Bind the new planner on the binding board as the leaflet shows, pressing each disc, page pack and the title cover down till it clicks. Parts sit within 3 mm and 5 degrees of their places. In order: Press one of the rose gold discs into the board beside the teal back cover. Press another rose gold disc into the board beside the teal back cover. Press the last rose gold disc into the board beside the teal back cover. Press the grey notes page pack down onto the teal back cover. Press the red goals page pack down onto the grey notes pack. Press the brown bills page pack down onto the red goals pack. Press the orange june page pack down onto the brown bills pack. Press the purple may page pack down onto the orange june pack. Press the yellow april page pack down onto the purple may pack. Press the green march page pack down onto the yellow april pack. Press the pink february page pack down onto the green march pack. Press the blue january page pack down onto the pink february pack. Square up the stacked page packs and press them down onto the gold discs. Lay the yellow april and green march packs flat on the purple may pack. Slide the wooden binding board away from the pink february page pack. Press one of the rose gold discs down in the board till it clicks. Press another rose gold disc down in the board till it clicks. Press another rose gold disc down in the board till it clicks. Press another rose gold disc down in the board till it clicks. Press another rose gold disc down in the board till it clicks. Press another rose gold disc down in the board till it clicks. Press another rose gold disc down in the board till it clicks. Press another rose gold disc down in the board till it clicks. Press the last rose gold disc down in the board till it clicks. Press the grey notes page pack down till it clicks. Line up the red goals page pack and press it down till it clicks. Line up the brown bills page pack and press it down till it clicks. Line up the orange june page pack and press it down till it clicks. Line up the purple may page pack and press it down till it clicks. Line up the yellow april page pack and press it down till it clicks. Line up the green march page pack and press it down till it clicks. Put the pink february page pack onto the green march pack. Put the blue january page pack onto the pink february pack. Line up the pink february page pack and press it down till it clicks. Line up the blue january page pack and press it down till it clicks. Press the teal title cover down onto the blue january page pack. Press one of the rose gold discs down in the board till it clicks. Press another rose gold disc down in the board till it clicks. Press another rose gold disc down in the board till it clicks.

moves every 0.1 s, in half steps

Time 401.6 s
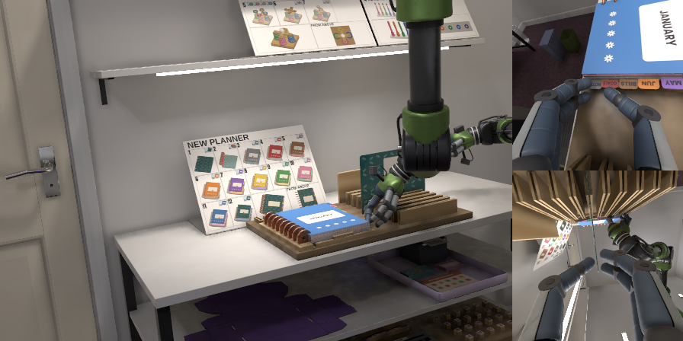C512 R633585680414521453548498412007t500487645i512512646m488511646e685553606 L571614615444564448456530585018t500517645i512483647m488483647e588555547

hold
hold
hold
L495500496t500501501
L497502497
L499504497
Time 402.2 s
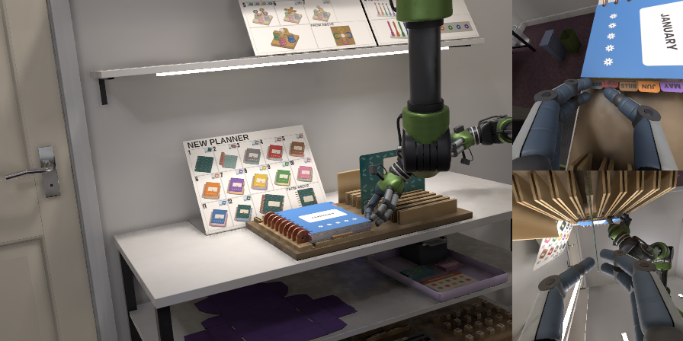C512 R633585680414521453548498412007t500487645i512512646m488511646e685553606 L571614615444564448456530584018t500518646i512483647m488483647e588555547

L499504497t500501500
L499504497
L499504497
L501504498
L503504499
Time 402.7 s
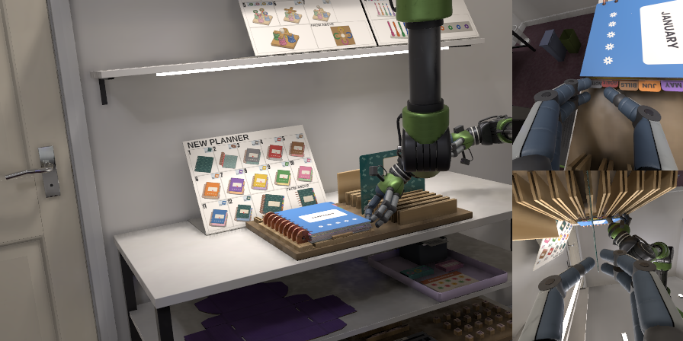C512 R633585680414521453548498412007t500487645i512512646m488511646e685553606 L571615615444564448456530584018t500518645i512483647m488483647e588555547

L504504500
L509500504
L508490521
L507482536t500499500
L504484535
